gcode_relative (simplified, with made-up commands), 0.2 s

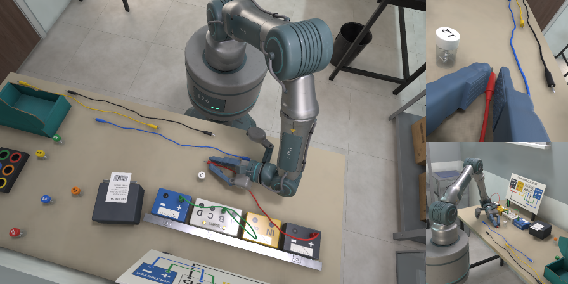R 426 151 19, 5 -92 -39, -99 -11 12, 10. Base. Camera 712 258 830, -39 -16 -91, -45 89 4

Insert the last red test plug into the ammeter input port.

G91 G1 X0.9 Y1.0 Z14.9 A0.2 B-0.1 C-0.4 S6.1
